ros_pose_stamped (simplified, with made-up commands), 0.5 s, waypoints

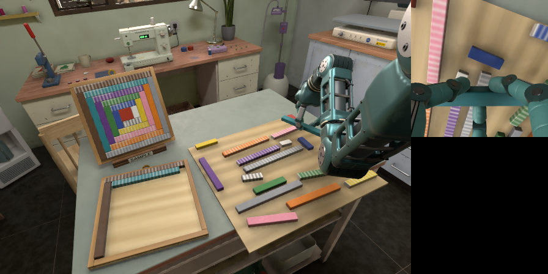R 376 -356 111, 0 -1 -100, -88 48 0, 30, tips 0 -22 152, 19 11 152, -22 12 152. Base. Camera 73 330 583, 64 -48 -60, -64 -76 -7
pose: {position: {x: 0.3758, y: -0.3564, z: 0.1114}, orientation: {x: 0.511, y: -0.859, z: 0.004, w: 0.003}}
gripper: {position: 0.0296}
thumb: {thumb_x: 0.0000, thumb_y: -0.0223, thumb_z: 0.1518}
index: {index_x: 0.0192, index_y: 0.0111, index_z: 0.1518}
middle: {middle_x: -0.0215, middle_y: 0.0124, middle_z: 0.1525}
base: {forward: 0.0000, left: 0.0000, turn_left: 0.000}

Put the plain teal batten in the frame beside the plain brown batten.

pose: {position: {x: 0.4532, y: -0.2335, z: 0.1575}, orientation: {x: 0.735, y: -0.678, z: 0.003, w: 0.001}}
gripper: {position: 0.0151}
thumb: {thumb_x: 0.0000, thumb_y: -0.0193, thumb_z: 0.1507}
index: {index_x: 0.0139, index_y: 0.0081, index_z: 0.1499}
middle: {middle_x: -0.0148, middle_y: 0.0086, middle_z: 0.1501}
